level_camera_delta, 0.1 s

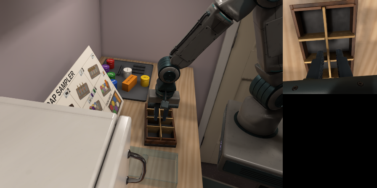R 114 598 687, 0 100 8, -100 0 1, 22. Camera 1521, 4 58 81, 100 -7 0

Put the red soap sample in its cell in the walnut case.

R478480542503492499500
